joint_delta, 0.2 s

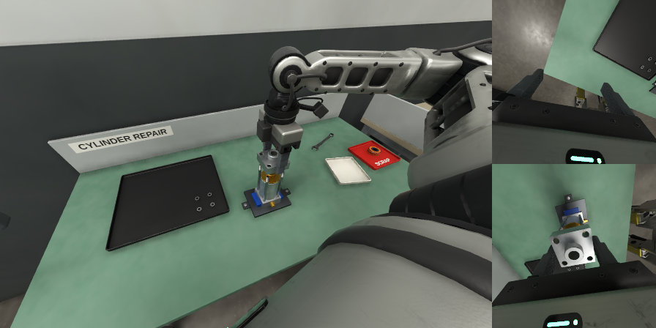R joints 109 73 -103 129 -82 91 -21, 331 -272 183, 0 0 -100, -98 22 0, 64. L joints -32 133 36 112 123 -75 42, 395 257 253, 0 0 -100, 0 -100 0, 110. Torso joints 451. Base. Head -33 45. Camera 108 -44 476, 59 -39 -71, -54 -84 0

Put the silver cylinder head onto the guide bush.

R494501497502492494500490 B500500500 E501500
